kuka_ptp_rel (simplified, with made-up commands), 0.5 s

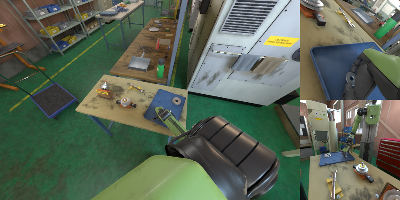R joints -12 19 99 -54 33, 414 -303 851, 0 0 -100, 92 -39 0, 17, tips 17 24 106, 17 67 108, 6 44 73, -10 40 65. Torso joints 868. Base. Head -32 54. Camera 112 -39 1614, 50 -31 -80, -53 -85 0

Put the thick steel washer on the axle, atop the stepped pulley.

PTP_REL {A1 1.88, A2 0.51, A3 9.09, A4 -11.39, A5 1.15}
GRIP(1.6)
SET_thumb({thumb_x 0.0, thumb_y 2.6, thumb_z -0.8})
SET_index({index_x 0.5, index_y -3.3, index_z -0.7})
SET_middle({middle_x 0.0, middle_y 0.1, middle_z -3.8})
SET_ring({ring_x 0.0, ring_y 0.1, ring_z -3.7})
